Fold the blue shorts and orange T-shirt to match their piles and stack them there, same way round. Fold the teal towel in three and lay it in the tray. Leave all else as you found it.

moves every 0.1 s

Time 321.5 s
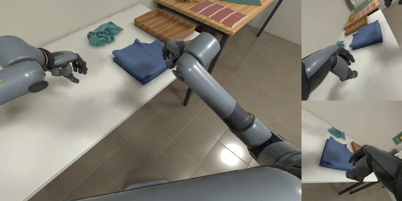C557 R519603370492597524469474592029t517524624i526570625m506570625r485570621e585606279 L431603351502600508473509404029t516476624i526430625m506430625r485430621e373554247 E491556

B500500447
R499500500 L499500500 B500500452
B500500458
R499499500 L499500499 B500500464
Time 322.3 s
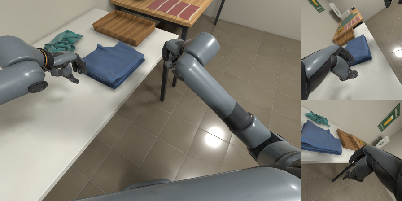C557 R519603370492597525469474592029t517524624i526570625m506570625r485570621e585606279 L430603351502600508473509404029t516476624i526430625m506430625r485430621e373554248 E491556

B502500498
L499499500 B509500500
B519500501
B530500501
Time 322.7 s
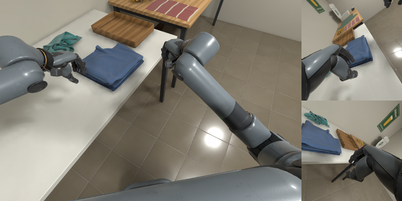C556 R518602371491596525468474591029t517524624i526570625m506570625r485570621e585606281 L430602352502600509473509404029t516476624i526430625m506430625r485430621e372554248 E491556

R500503504 B540500501
B548500501
B554500501
B560500501
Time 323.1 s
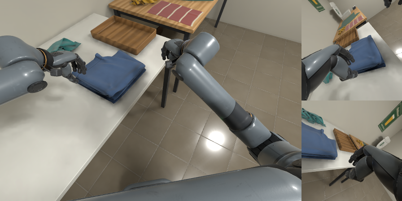C556 R518603370492597525468474591029t517524624i526570625m506570625r485570621e585606279 L430603351502600509473509404029t516476624i526430625m506430625r485430621e373554247 E491556

B564500501
B566500501
B566500501
B564500501
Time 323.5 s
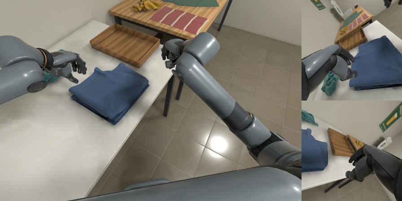C557 R518603370492597524468474591029t517524624i526570625m506570625r485570621e585606283 L430603351502600508473509404029t516476624i526430625m506430625r485430621e372554250 E491556

B560500501
B555500501
B549500500
B541500500
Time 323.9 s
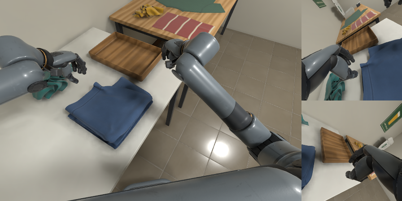C557 R518603370492597524468474591029t517524624i526570625m506570625r485570621e585606279 L430603351502600508473509404029t516476624i526430625m506430625r485430621e373554246 E491556

B531500500
B521500500
B511500500
B503500504
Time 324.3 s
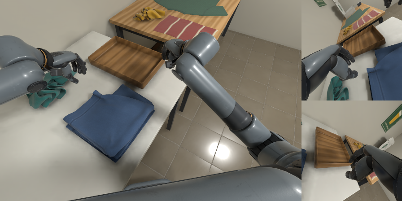C557 R518603370492597524468474591029t517524624i526570625m506570625r485570621e585606278 L430603351502600508473508404029t516476624i526430625m506430625r485430621e373554246 E491556

B499500512
B499500525
L499501499 B500500538
R498500501 L498501500 B500500549
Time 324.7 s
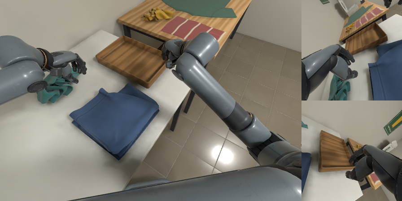C557 R518603370491597524468474591029t517524624i526570625m506570625r485570621e585606279 L430603351502600508473509404029t516476624i526430625m506430625r485430621e372554247 E491556

B500500558
R498500499 L499499499 B500500565
B500500570
L499500499 B500500574
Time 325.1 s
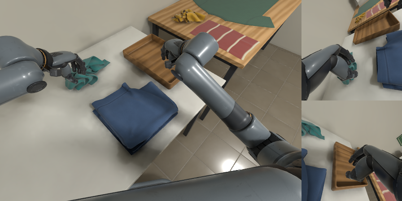C557 R518603370491597524468474591029t517524624i526570625m506570625r485570621e583606282 L430603351502600508473509404029t516476624i526430625m506430625r485430621e372553243 E491556

B500500576
B500500577
B500500575
B500500570
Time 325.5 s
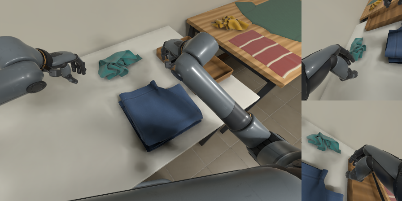C557 R518603370492597524468474591029t517524624i526570625m506570625r485570621e585606279 L430603351503600508473509404029t516476624i526430625m506430625r485430621e373553246 E491556

B500500564
B500500556
B500500546
R501500500 L501500500 B500500535
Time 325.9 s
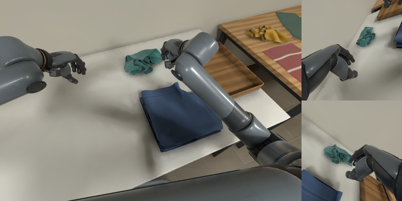C557 R518603370492597524468474591029t517524624i526570625m506570625r485570621e585606279 L430603351503600508473509404029t516476624i526430625m506430625r485430621e373553246 E491556

R502500500 L502500501 B500500524
B500500512
R502500500 L502499501
hold
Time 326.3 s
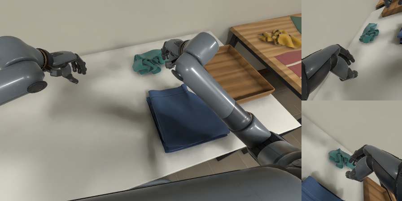C557 R518603370492597524468474591029t517524624i526570625m506570625r485570621e585606279 L430603351503600509473509404029t516476624i526430625m506430625r485430621e373554247 E491556

hold
hold
hold
R501502506500499500500t500499500m500501500 L509502503t500501500i500499500r500499500
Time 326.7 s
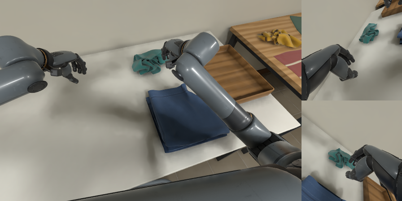C557 R518603370492597524468474591029t517524624i526570625m506570625r485570621e585606279 L430603351502600508473509404029t516476624i526430625m506430625r485430621e373554247 E491556

R503503512i500501500 L519503507501500500500m500499500
R504504515500498500500 L523505510502501500500
R505505515t500499500i500501500m500501500r500501499 L523506510502501499500t500501500i500499500m500499500r500499500
R505506515500498500500 L524506510
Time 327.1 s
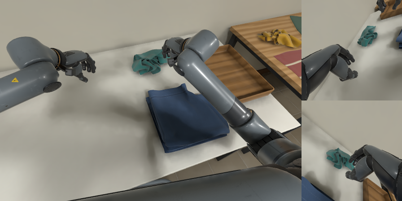C557 R520605376491597524466474591031t517523623i526571625m506571625r485570621e585605281 L439605355503599510472511405031t516477624i526429625m506429625r485429621e375561254 E491556

R505506515500498500500t500499500i500501500 L525506510502500499500t500501500m500499500
R506507516500498500500r500501500 L526506511502501500500
R507507517500498500500t500499500m500501500 L527508512502501500500t500501500i500499500r500499500
R507507518501498500500 L527508512502501499500
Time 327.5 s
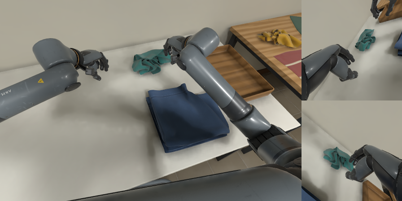C557 R522607382491597523463475590032t517522623i526571625m506571625r485571621e585603284 L450607359504599512471513405032t516477624i526429625m506428625r485428621e381569263 E491556

R508508518501498500500t500499500i500501500r500501500 L528508512502501499500t501501500m500499500
R508509517500498500500 L528509513502500499500
R509509517500498500500 L528509513502500499500
R510510518500497500500 L528510513
